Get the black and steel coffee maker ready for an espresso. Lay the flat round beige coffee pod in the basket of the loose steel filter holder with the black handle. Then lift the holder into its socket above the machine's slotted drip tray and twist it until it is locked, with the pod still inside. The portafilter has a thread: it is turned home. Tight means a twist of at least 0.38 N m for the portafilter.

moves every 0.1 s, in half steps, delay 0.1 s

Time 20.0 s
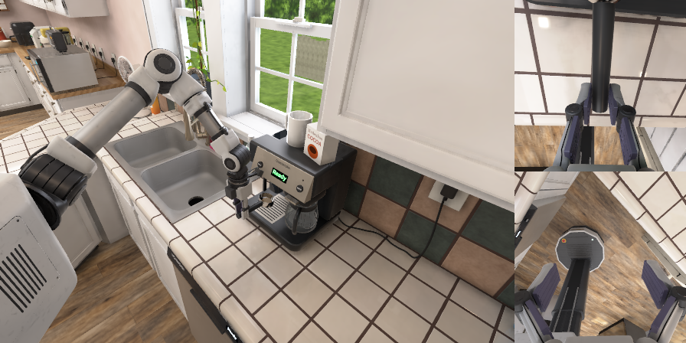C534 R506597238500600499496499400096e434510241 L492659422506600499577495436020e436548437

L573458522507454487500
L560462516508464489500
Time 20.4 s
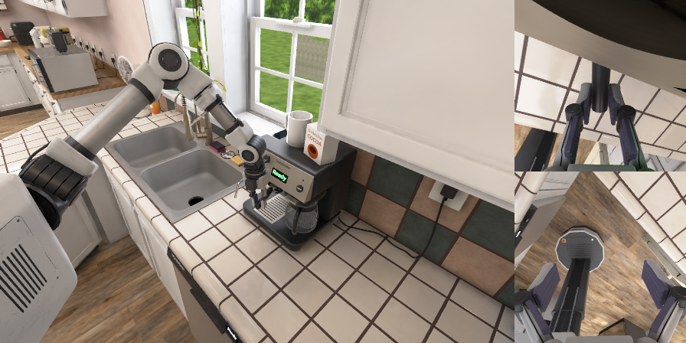C534 R506597238500600499496499400096e434510241 L506652426512599507591491459020e442543429

L518482501507492495500
hold
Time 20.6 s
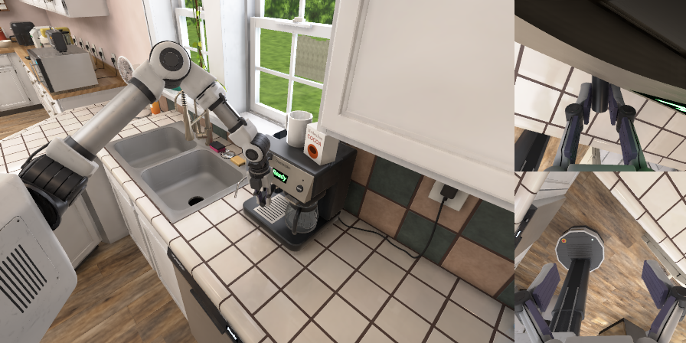C534 R506597238500600500496500400096e434510241 L508651426513599509592491461020e444542426

L500494498
hold
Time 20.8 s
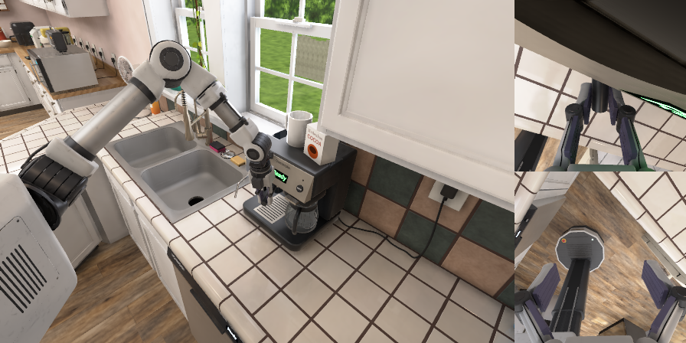C534 R506597238500600500496500400096e434510241 L508651426513599509592491462020e444542426

hold
hold
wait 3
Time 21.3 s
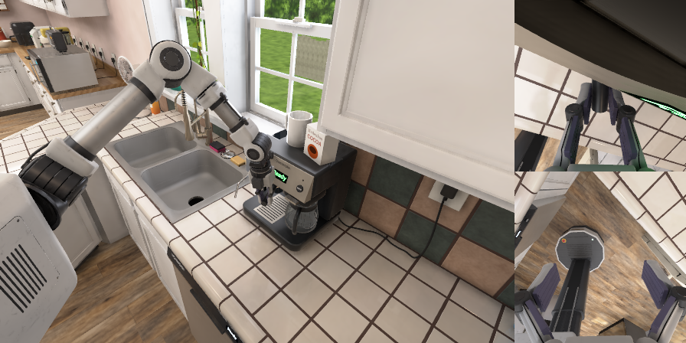C534 R506597238500600500496500400096e434510241 L508651426513599509592491461020e444542426

L498496500
hold
hold
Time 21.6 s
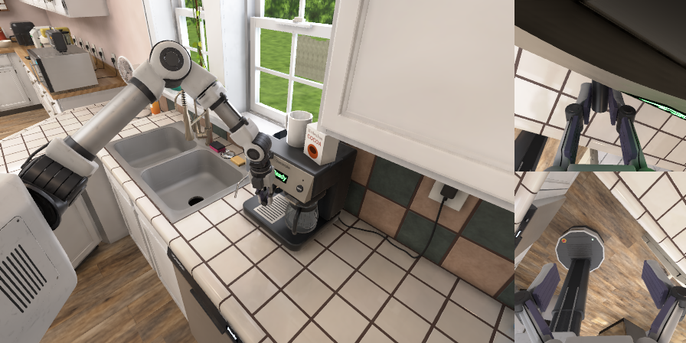C534 R506597238500600500496500400096e434510241 L508651426513599509592491462020e444542426

hold
L496492497505500497500
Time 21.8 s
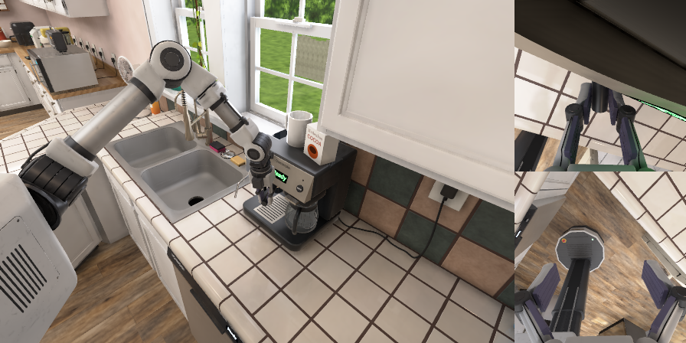C534 R506597238500600500496500400096e434510241 L508651426513599509592491462020e444542426

L496488497505500495500
L496486497
